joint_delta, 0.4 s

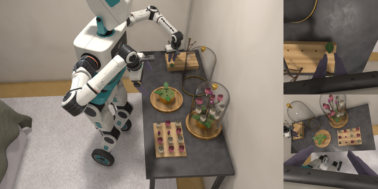R joints 125 63 -86 114 -58 89 -129, 385 -191 446, 21 37 -90, 18 -92 -34, 128. L joints 51 69 -64 110 70 -98 -16, 364 404 97, -14 20 -97, -81 -58 0, 25. Torso joints 389. Base. Camera 677 -1008 1336, -24 61 -75, 93 36 -1

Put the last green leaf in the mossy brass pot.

L486525490510475537394500 B500500500
